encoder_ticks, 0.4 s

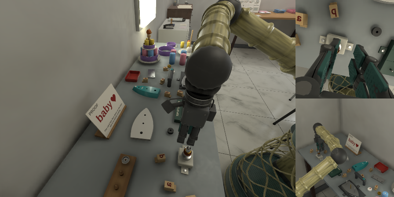R joints 122 34 67 97 -65 -84 -96, 757 -106 917, 1 0 -100, -46 -89 0, 29. Torso joints 411. Camera 921 113 1279, -14 -75 -65, -98 20 -2
3433,2433,2814,3147,1308,1095,952,29,411

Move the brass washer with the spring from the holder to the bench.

3418,2410,2800,3159,1302,1134,1064,29,411
